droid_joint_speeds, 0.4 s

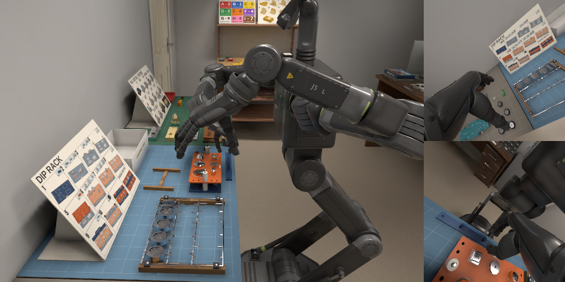R joints 84 30 -97 111 116 -88 -101, 264 -86 98, 0 0 -100, -100 0 0, 26, tips 15 26 125, 23 67 125, 6 67 126, -10 40 66, -21 39 60. L joints 64 113 -35 116 106 -74 12, 305 473 370, 0 0 -100, -100 0 0, 96, tips 15 12 123, 21 -106 124, 4 -106 125, -13 -107 122, -28 -104 102. Torso joints 301. Base. Camera 274 1121 687, 3 -91 -42, -100 -4 0

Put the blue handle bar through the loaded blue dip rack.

[-0.06, 0.22, -0.04, 0.17, -0.10, 0.01, -0.05, 0.73, 0.000, 0.000, 0.000, 0.000, 0.000, 0.000, 0.000, 0.000, 0.000, 0.000, 0.000, 0.000, 0.000, 0.000, 0.000, 0.00, 0.00, -0.01, -0.01, 0.00, 0.00, -0.01, 0.00, 0.000, 0.000, 0.000, 0.000, 0.000, 0.000, 0.000, 0.000, 0.000, 0.000, 0.000, 0.000, 0.000, 0.000, 0.000, 0.000, 0.000, 0.000, 0.000]
